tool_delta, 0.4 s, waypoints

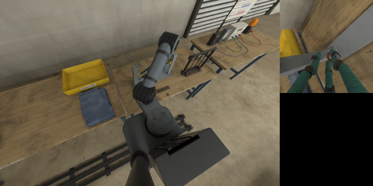R 31 748 636, -51 78 37, 82 32 47, 32. Base. Camera 929, 0 87 49, 100 0 0

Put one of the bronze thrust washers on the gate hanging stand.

R523487533498498499497 B500500500
